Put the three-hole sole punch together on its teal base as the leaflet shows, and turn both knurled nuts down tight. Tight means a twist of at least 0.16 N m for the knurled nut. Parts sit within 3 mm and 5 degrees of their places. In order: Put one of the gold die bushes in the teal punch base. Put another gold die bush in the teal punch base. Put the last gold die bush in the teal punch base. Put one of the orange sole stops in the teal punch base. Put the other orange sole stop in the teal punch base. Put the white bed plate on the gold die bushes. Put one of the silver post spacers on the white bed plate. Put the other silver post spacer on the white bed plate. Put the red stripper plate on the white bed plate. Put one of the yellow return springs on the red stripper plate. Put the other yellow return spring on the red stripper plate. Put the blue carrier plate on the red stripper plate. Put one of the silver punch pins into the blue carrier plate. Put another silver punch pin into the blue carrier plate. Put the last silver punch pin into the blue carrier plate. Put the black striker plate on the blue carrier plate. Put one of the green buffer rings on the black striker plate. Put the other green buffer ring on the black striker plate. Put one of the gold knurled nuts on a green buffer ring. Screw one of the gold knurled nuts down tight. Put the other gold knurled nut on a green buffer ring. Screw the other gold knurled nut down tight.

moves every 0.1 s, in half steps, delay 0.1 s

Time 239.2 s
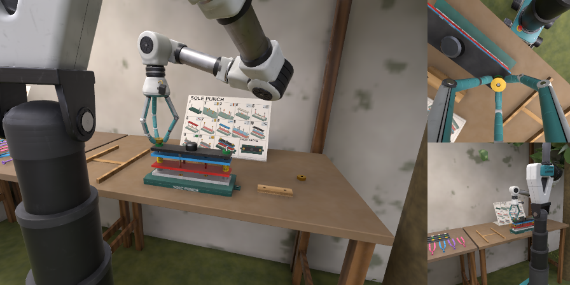C517 R457551424500600500400500505029t500479699i518511700m482510700e539497397

R498498496500440500500t500497500i501501500m498501500
R497498498498404499500t500498500i502501500
R497498498498378499500
R498498499498360499500i502501500m499501500
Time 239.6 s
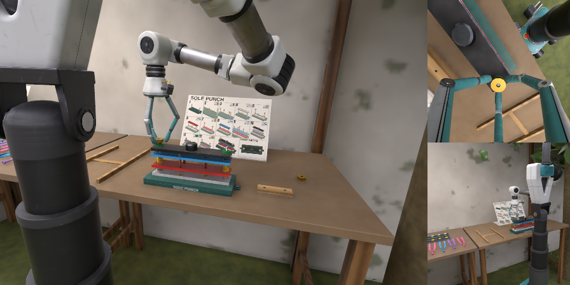C517 R457551424500600500405500469034t500476699i520512700m480511700e540494398

R498498499500354500500m499501500
R499498497500350500500t500499501m499501500
R498498496500350500500
R497498498498350499500t500499500
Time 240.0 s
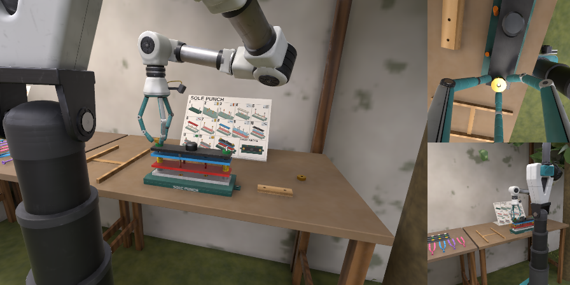C517 R457551424500600500470500405036t500475700i521513700m479512700e542486402

R497498498498350499500
R498498499498350499500
R499498497500350500500
R498498499500350500500
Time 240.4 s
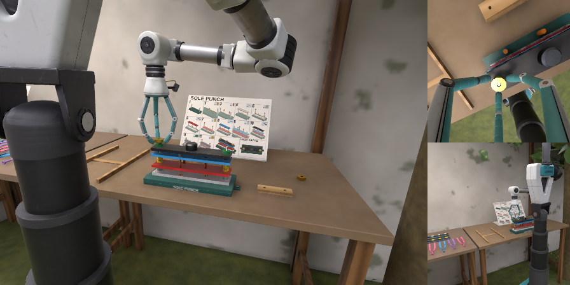C517 R457551424501600500543500410037t500475699i521513700m479512700e542482405

R498498499500350500500
R497498498498350499500
R497498498498350499500e507464512
R497498498500350500500
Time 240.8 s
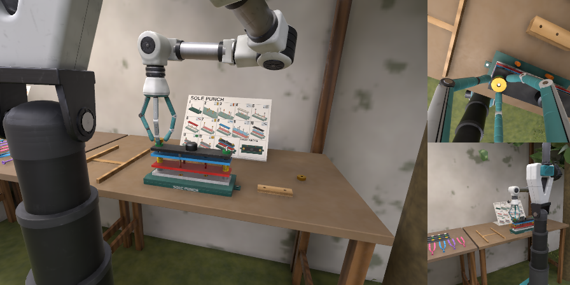C517 R457551424501600500597499475037t500475699i521513700m479512700e543477407

R499498497500350500500
R499498497498350499500
R498496499498350499500
R497498498498350499500
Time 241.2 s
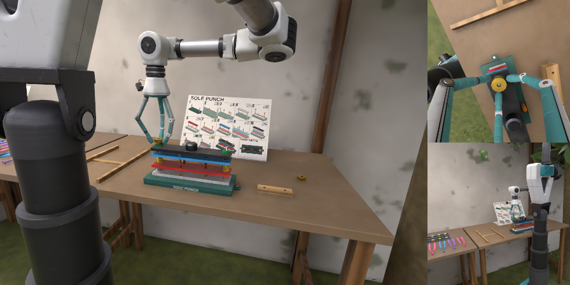C517 R457551424501600500582499557037t500475699i521513700m479512700e543472409

R497498498498350499500
R497498498500350500500
R498498499498354499500t500502500i497498500m503498500
R498498499498370499500t500505500i495497500m505497500
